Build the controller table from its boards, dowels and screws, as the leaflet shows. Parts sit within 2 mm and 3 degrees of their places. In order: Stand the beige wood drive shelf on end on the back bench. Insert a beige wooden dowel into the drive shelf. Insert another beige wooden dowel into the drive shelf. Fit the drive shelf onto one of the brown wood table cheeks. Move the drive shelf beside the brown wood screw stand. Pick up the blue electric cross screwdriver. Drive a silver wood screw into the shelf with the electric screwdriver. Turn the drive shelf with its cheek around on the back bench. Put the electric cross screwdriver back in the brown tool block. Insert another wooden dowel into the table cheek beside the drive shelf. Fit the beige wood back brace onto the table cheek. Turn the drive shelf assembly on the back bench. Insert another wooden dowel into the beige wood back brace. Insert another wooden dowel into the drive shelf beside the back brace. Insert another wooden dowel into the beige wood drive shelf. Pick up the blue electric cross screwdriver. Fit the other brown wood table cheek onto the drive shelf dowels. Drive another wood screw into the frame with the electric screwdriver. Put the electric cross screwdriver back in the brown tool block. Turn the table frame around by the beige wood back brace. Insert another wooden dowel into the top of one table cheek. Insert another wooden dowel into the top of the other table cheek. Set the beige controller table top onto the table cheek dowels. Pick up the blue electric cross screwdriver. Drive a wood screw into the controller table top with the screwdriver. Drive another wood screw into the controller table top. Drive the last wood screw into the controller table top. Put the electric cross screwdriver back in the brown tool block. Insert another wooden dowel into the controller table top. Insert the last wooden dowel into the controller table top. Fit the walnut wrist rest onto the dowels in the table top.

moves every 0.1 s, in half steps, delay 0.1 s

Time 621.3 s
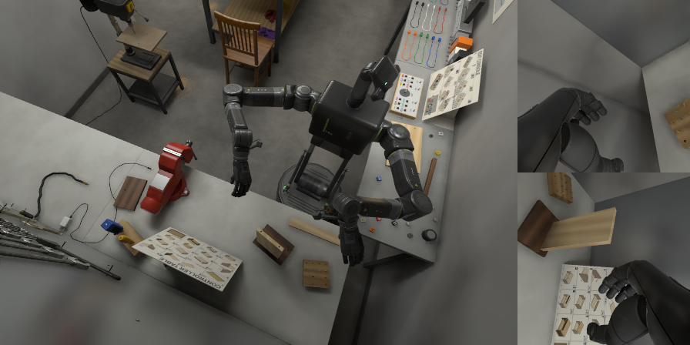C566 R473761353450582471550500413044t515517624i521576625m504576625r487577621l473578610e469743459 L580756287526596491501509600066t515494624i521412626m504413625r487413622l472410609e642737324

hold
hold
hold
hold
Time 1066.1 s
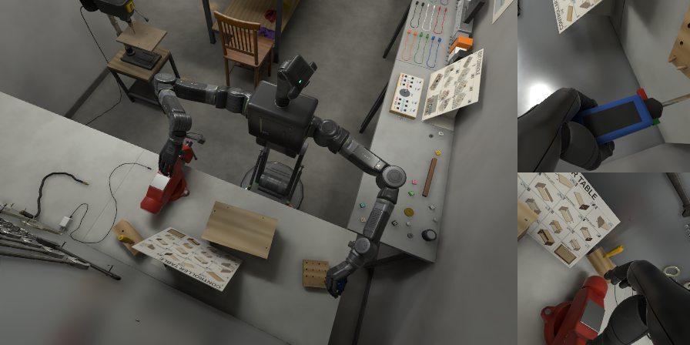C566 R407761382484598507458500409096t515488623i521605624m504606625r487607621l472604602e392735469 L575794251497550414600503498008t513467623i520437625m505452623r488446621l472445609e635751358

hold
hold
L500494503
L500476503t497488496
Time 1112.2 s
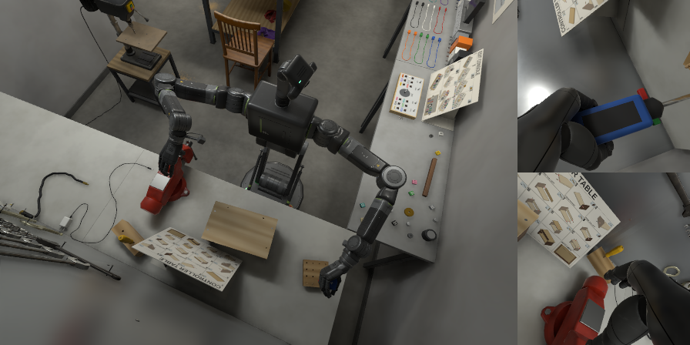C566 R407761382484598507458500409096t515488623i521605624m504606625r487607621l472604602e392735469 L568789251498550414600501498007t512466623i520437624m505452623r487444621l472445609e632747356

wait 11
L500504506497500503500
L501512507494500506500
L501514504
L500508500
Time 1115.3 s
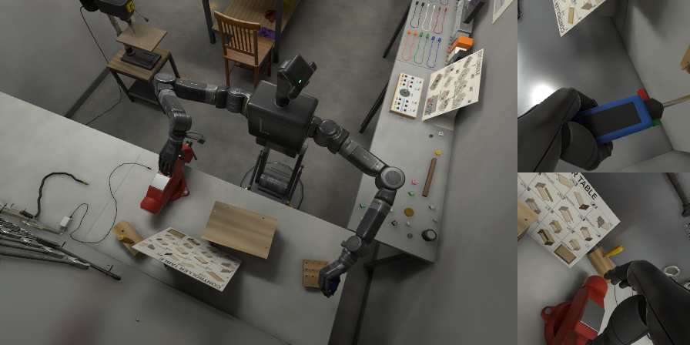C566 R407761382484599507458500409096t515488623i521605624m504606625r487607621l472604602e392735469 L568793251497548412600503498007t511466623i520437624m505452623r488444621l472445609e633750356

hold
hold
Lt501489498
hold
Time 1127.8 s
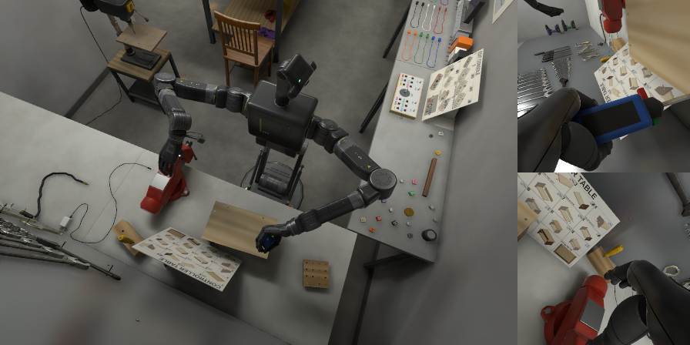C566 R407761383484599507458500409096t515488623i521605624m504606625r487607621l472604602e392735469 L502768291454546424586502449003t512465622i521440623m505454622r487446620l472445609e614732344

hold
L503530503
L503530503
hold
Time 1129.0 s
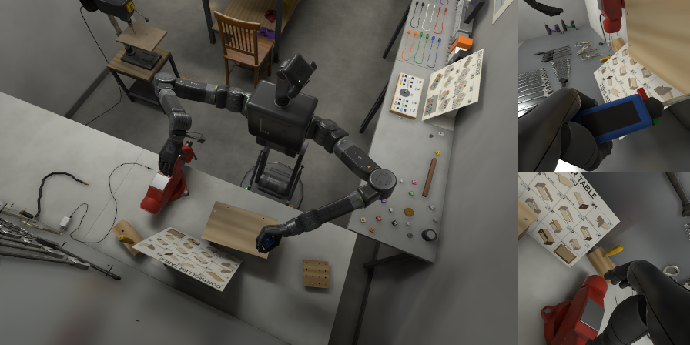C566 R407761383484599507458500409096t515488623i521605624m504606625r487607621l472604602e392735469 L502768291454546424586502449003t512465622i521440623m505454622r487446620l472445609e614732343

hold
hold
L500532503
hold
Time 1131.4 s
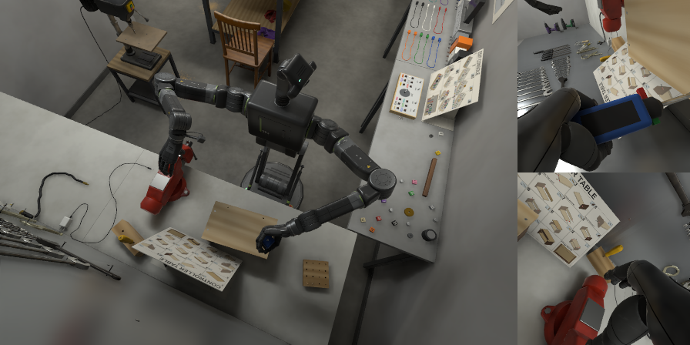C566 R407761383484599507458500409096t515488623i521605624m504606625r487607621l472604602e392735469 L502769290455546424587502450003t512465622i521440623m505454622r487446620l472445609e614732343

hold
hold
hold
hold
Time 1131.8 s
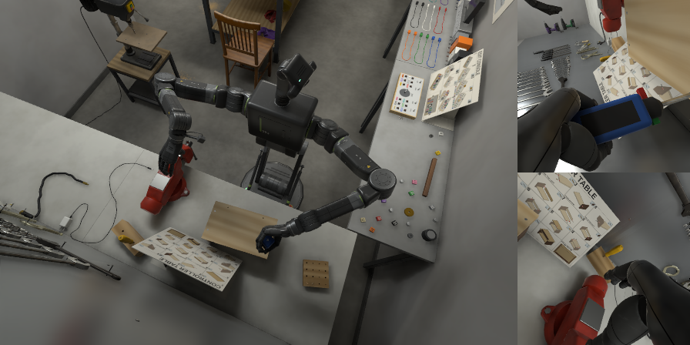C566 R407761383484599507458500409096t515488623i521605624m504606625r487607621l472604602e392735469 L502769290455546424587502450003t512465622i521440623m505454622r487446620l472445609e614732343

hold
hold
hold
hold
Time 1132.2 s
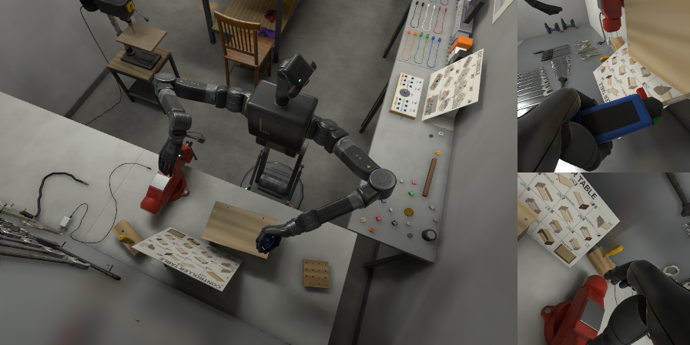C566 R407761383484599507458500409096t515488623i521605624m504606625r487607621l472604602e392735469 L502769290455546424587502450003t512465622i521440623m505454622r487446620l472445609e614732343

hold
hold
hold
hold
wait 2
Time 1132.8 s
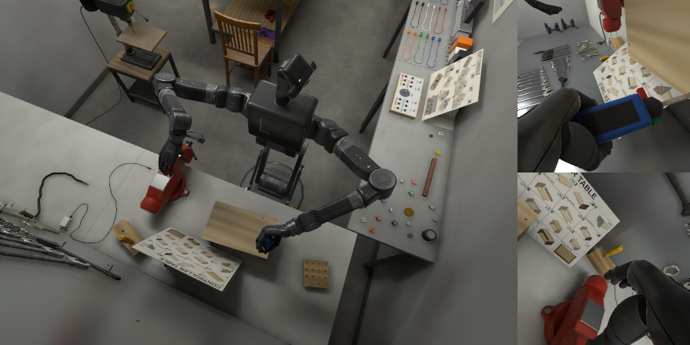C566 R407761383484599507458500409096t515488623i521605624m504606625r487607621l472604602e392735469 L502769290455546424587502450003t512465622i521440623m505454622r487446620l472445609e614732343

hold
hold
hold
hold
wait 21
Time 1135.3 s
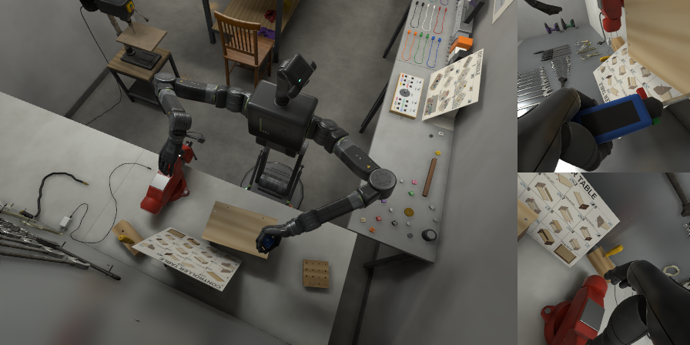C566 R407761383484599507458500409096t515488623i521605624m504606625r487607621l472604602e392735469 L502769290455546424587502450003t512465622i521440623m505454622r487446620l472445609e614732343

hold
hold
hold
hold
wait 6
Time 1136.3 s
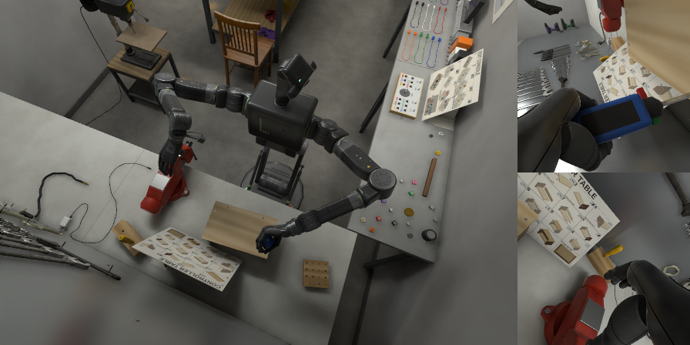C566 R407761383484599507458500409096t515488623i521605624m504606625r487607621l472604602e392735469 L502769290455546424587502450003t512465622i521440623m505454622r487446620l472445609e614732343

hold
hold
hold
hold
hold
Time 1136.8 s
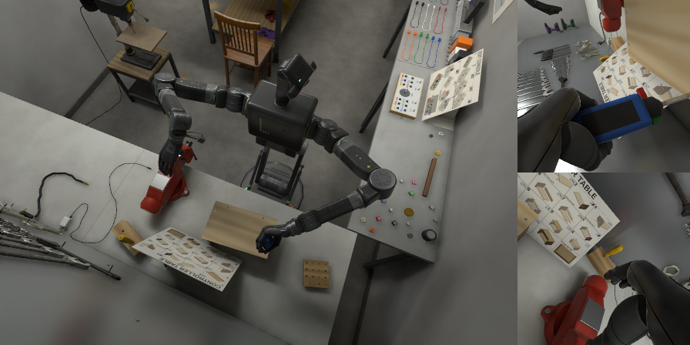C566 R407761383484599507458500409096t515488623i521605624m504606625r487607621l472604602e392735469 L502769290455546424587502450003t512465622i521440623m505454622r487446620l472445609e614732343

hold
hold
hold
hold
hold
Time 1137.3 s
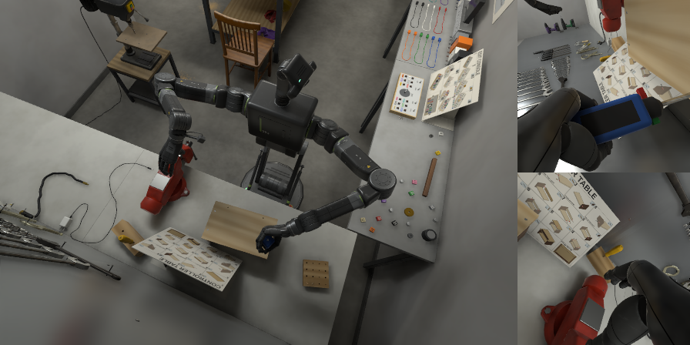C566 R407761383484599507458500409096t515488623i521605624m504606625r487607621l472604602e392735469 L502769290455546424587502450003t512465622i521440623m505454622r487446620l472445609e614732343

hold
hold
hold
hold
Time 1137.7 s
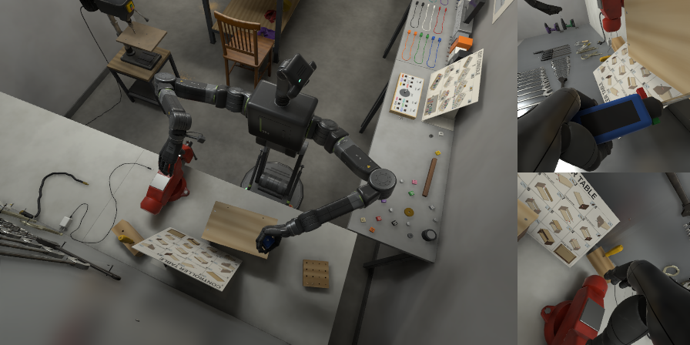C566 R407761383484599507458500409096t515488623i521605624m504606625r487607621l472604602e392735469 L502769290455546424587502450003t512465622i521440623m505454622r487446620l472445609e614732343

hold
hold
hold
hold
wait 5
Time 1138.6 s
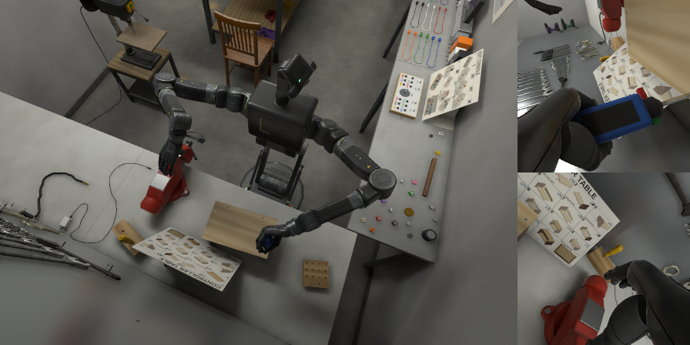C566 R407761383484599507458500409096t515488623i521605624m504606625r487607621l472604602e392735469 L502769290455546424587502450003t512465622i521440623m505454622r487446620l472445609e614732343

hold
hold
hold
hold
hold
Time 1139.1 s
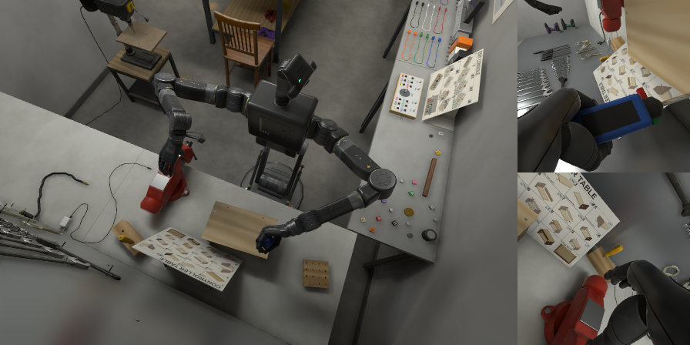C566 R407761383484599507458500409096t515488623i521605624m504606625r487607621l472604602e392735469 L502769290455546424587502450003t512465622i521440623m505454622r487446620l472445609e614732343

hold
hold
hold
hold
hold
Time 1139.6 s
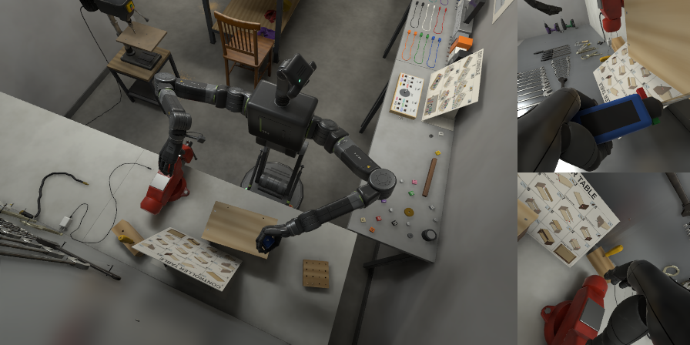C566 R407761383484599507458500409096t515488623i521605624m504606625r487607621l472604602e392735469 L502769290455546424587502450003t512465622i521440623m505454622r487446620l472445609e614732343

hold
hold
L500518506
L500498506
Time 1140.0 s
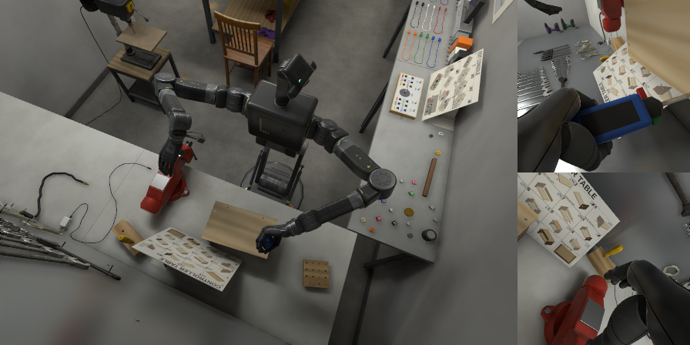C566 R407761383484599507458500409096t515488623i521605624m504606625r487607621l472604602e392735469 L502769290455547424587502450003t512465622i521440623m505454622r487446620l472445609e614732343

L501474504501502499500
L506446500502498496500
L518424496503490489500e498446516
L529416487503482483500e492428521
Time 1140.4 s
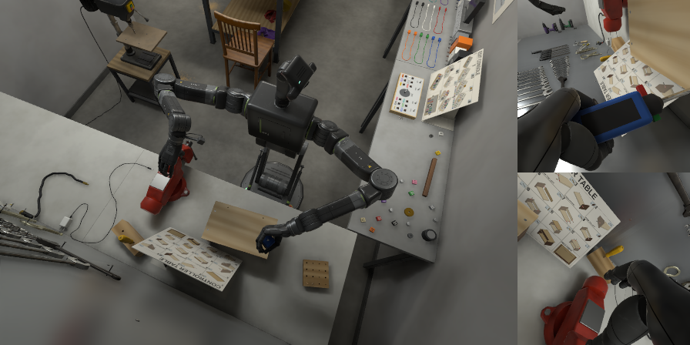C566 R407761381485599508458500409096t515488623i521605624m504606625r487607621l472604602e392735469 L503763289457549424587500451002t514464622i521440623m506454622r488446620l472445609e614730344

L537422478502472479500t504468484e489426524
L540438473501468480500e488436522
L540454467498464483500e488452517
L536468466496464487500e486470508
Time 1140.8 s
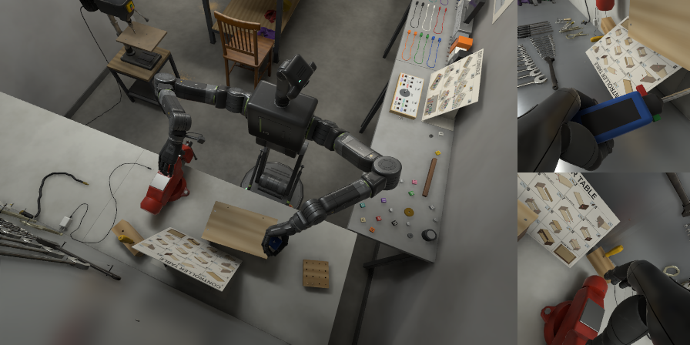C566 R407761382485599507458500409096t515488623i521605624m504606625r487607621l472604602e392735469 L511749284480554418594488469002t514464622i521440623m506454622r488447620l472445609e613716349

L529478467496464490500e483482500
L525484465494462494500e479488495
L518490467493462496500e473488492
L514496468492462497500e466486491
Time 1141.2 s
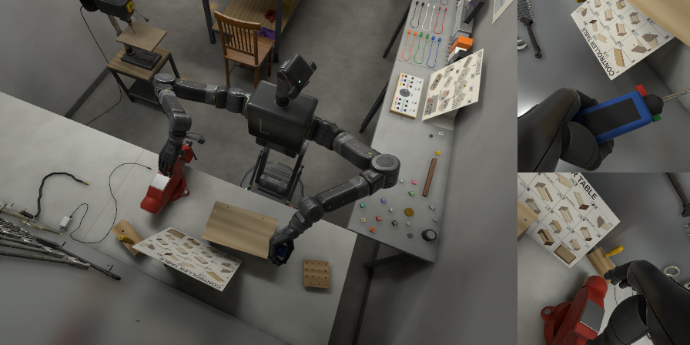C566 R407761382484599507458500409096t515488623i521605624m504606625r487607621l472604602e392735469 L518745276506551414598482495002t514464622i521440623m506454622r488447620l472445609e609712349

L508498470492462500500t503468484m499504498e461484490
L506502469493462501500e456486489
L505504470493462504500e455490487
L505504470493462504500
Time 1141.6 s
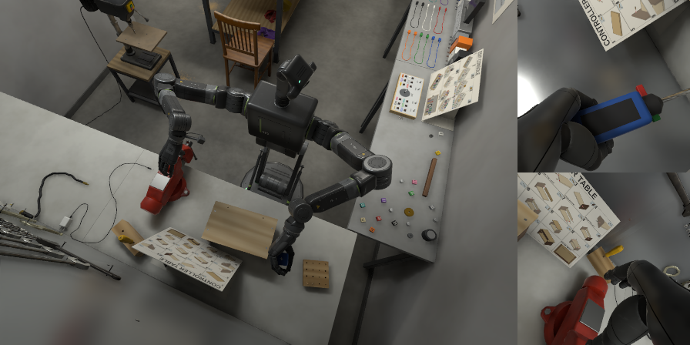C566 R407761382484599507458500409096t515488623i521605624m504606625r487607621l472604602e392735469 L521745269529547416596482523002t514464621i521439623m504454621r488447620l472445609e602709347

L505502473493464504500e454508480
L504502475494464506500e454518478
L504504475494462508500t502468485e451514480
L504502475494462508500e447508484
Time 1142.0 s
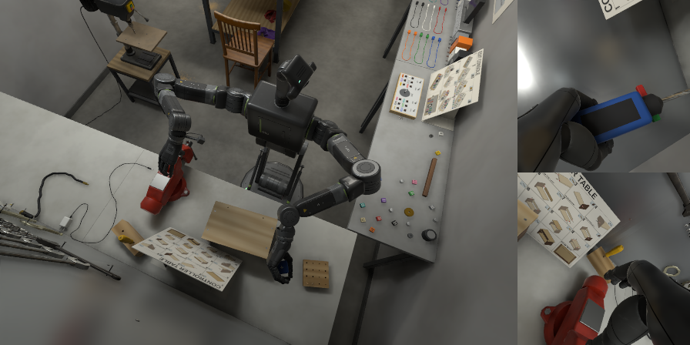C566 R407761382485599508458500409096t515488623i521605624m504606625r487607621l472604602e392735469 L522746263549544425586487549002t514464621i521440623m504454621r488447620l472445609e592710343

L504500475494464508500e445504489
L505500476494464508500e444506490
L505500476494464511500e442508491
L505498479494464511500e444510493
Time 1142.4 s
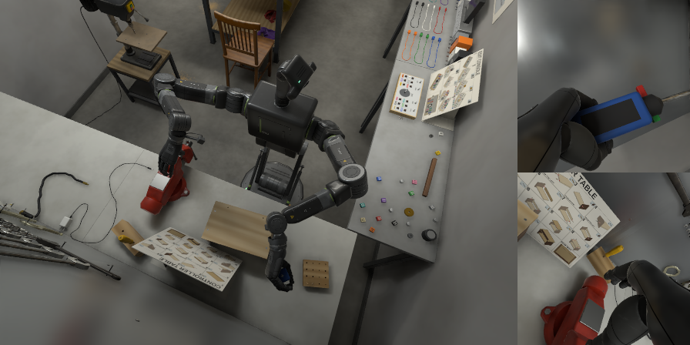C566 R407761382485599507458500409096t515488623i521605624m504606625r487607621l472604602e392735469 L524747258565545438571495571002t513464622i521440623m504454621r488447620l472445609e581712340

L505498482495470510500e449512493
L505498485497476508500e458510496
L504498493498486504500
hold
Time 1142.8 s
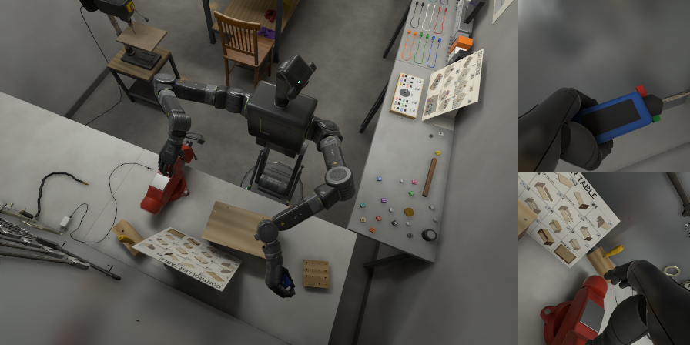C566 R407761382485599507458500409096t515488623i521605624m504606625r487607621l472604602e392735469 L525748254573548451555501584002t513464622i521440623m504454621r488447620l472445609e571714339

hold
hold
hold
L503498500t501468485m501505498
hold
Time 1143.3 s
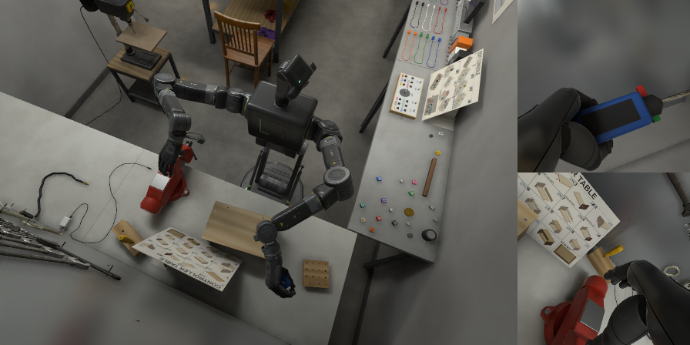C566 R407761382485599507458500409096t515488623i521605624m504606625r487607621l472604602e392735469 L525747255574547452554501584002t513464622i521440623m504454621r488447620l472445609e569714339

hold
Lm500504498
hold
L503496503500500503500
hold
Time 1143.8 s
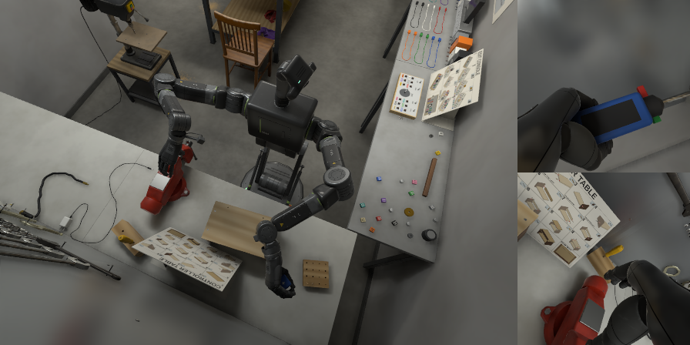C566 R407761382485599507458500409096t515488623i521605624m504606625r487607621l472604602e392735469 L525748254574547452554501584002t513464622i521440623m505454622r488446620l472445609e569714339

hold
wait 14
B500498500
B499494500
B498488500
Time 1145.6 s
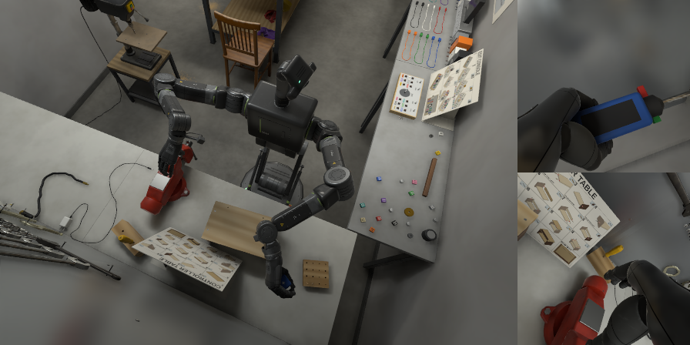C566 R407761382484598508458500409096t515488623i521605624m504606625r487607621l472604602e392735469 L525748254573548452554502584002t513464622i521440623m505454622r488446620l472445609e569714339

B497482500
B496476500
B495471500
B494466500
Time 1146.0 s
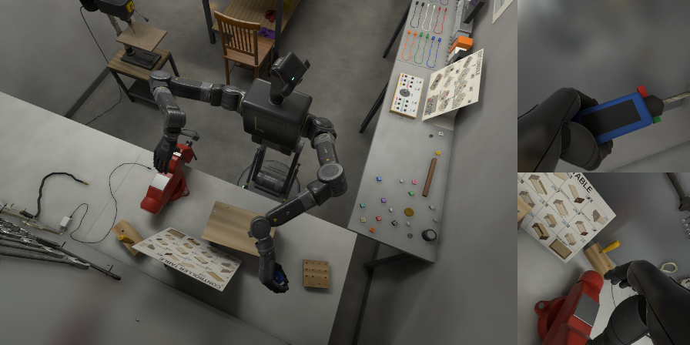C566 R400761387484598508458500409096t515488623i521605624m504606625r487607621l472604602e386735474 L518748259573548452554502584002t513464622i521440623m505454622r488446620l472445609e563714343

B493462500
B492457501
B491452501
Lt500468485r501502500 B491449500
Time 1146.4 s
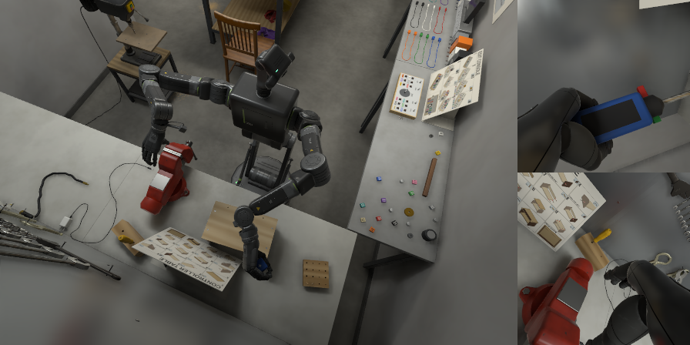C566 R385761397484598508458500409096t515488623i521605624m504606625r487607621l472604602e372735483 L503748269573548452554502584002t513464622i521440623m505454622r488446620l472445609e550714353

B491447500
B490443500
B489440500
B489439500
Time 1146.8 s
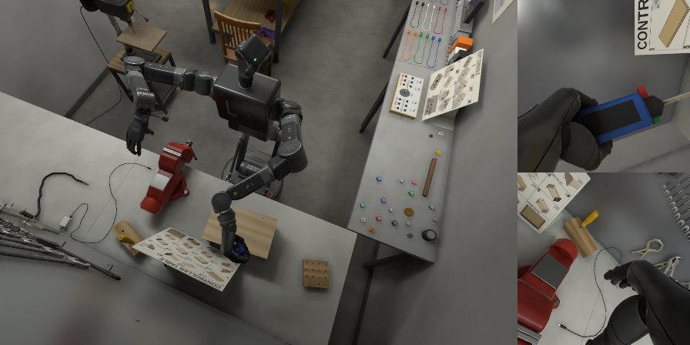C566 R365761411484599507458500409096t515488623i521605624m504606625r487607621l472604602e352735497 L483748284573548452554502584002t512464622i521440623m505454622r488446620l472445609e530714366

B489437501
B489437501
B488436500
B488437500
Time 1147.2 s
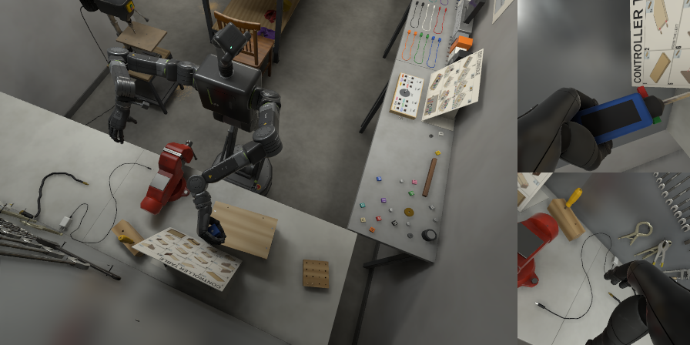C566 R342761427485599507458500409096t515488623i521605624m504606625r487607621l472604602e330735512 L460748300573548452554502584002t512464622i521440623m505454622r488446620l472445609e508714382

B489437500
B490439501
B490441501
B490444500
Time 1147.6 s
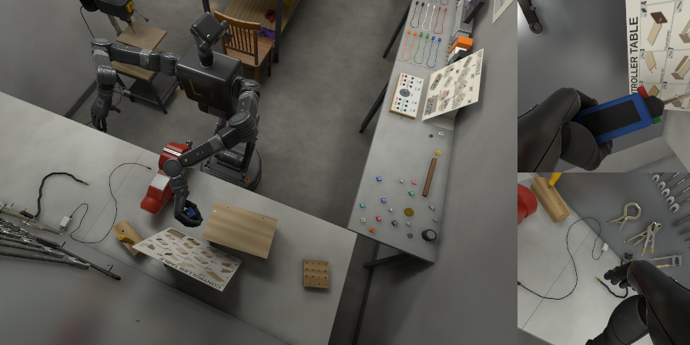C566 R319761443485599507458500409096t515488623i521605624m504606625r487607621l472604602e307735528 L438747316574548452554502584002t512464622i521440623m505454622r488446620l472445609e485714398

B490446500
B491450500
B492453500
B492457500
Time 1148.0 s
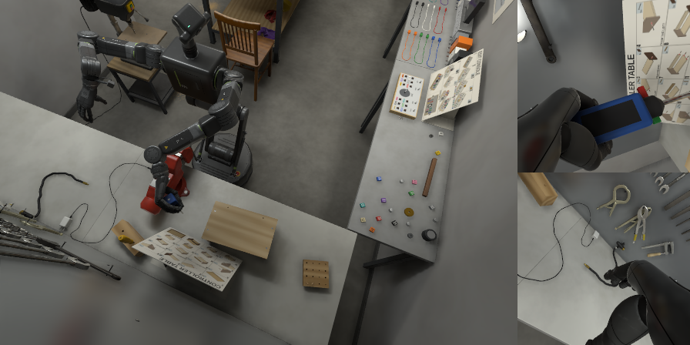C566 R300761456485599507458500409096t515488623i521605624m504606625r487607621l472604602e287735542 L418748329574548452554502584002t512464622i521440623m505454622r488446620l472445609e465714412

B493462501
B494467500
B495471500
B496476500
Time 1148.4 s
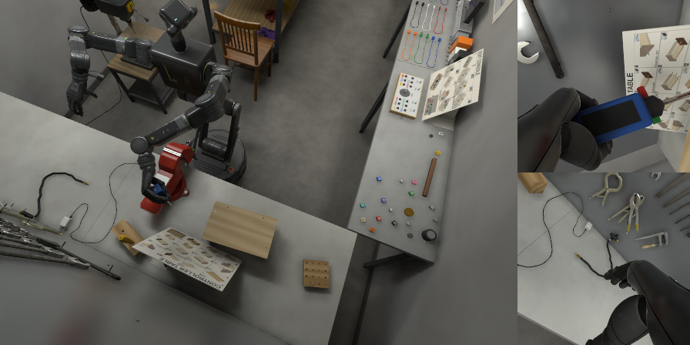C566 R287761465485599507458500409096t515488623i521605624m504606625r487607621l472604602e273735551 L405748338574548452554502584002t512464622i521440623m505454622r488446620l472445609e451714422

Li499516495r500504498 B497482500
B498488500
B499494500
Lt501468485r500501500 B501496501
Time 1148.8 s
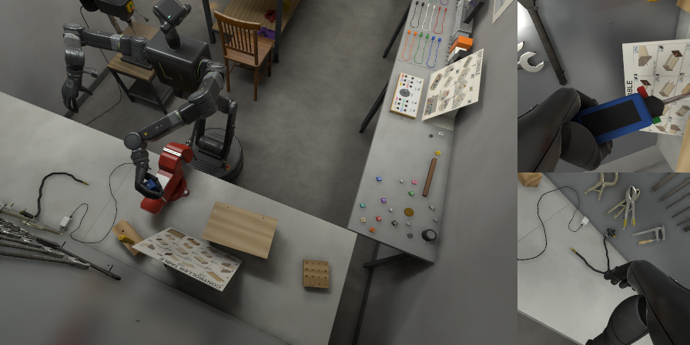C566 R280761469485599507458500409096t515488623i521605624m504606625r487607621l472604602e266735556 L399748342574548452554502584003t512464622i521439623m505454622r488447619l472445609e444714427

B507491501
B516481501
B524471501
B530463502
